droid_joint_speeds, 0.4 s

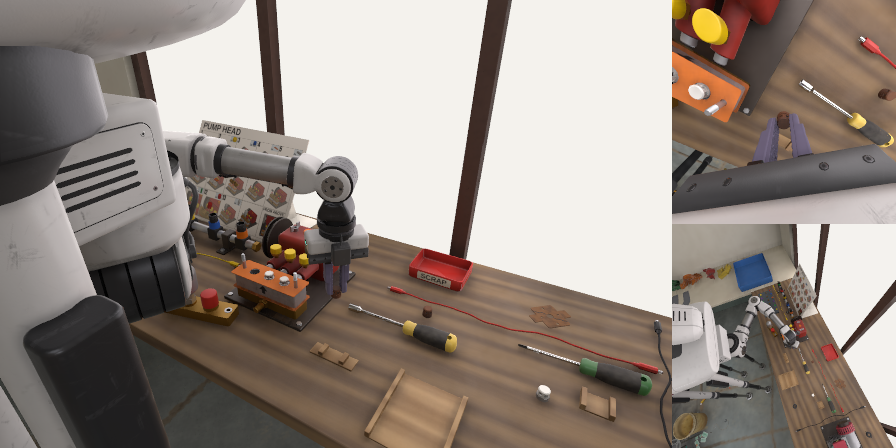R joints -59 93 95 131 91 84 65, 601 -35 94, 0 1 -100, 69 -73 -1, 17. Torso joints 659. Base. Camera 51 -349 567, 77 44 -47, 49 -87 0

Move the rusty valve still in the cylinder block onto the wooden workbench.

[0.10, -0.20, 0.34, -0.09, 0.36, -0.14, -0.06, 0.92, -0.003, 0.000, 0.000, 0.000]
